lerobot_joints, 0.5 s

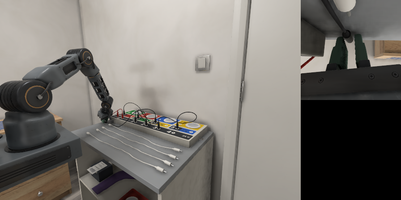R joints -25 54 95 77 28 42, 516 308 805, 13 57 -81, -99 -1 -16, 17. Torso joints 512. Base. Camera -15 -639 1140, 74 65 -18, 66 -75 -3
{"j1.pos": -25.0, "j2.pos": 54.3, "j3.pos": 95.3, "j4.pos": 77.2, "j5.pos": 28.2, "j6.pos": 42.1, "grip.pos": 18, "t1.pos": 511.8, "forward.pos": 0.0, "left.pos": 0.0, "turn_left.pos": 0.0}

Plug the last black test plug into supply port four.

{"j1.pos": -24.0, "j2.pos": 55.0, "j3.pos": 96.3, "j4.pos": 83.1, "j5.pos": 31.0, "j6.pos": 37.0, "grip.pos": 18, "t1.pos": 511.7, "forward.pos": 0.0, "left.pos": 0.0, "turn_left.pos": 0.0}
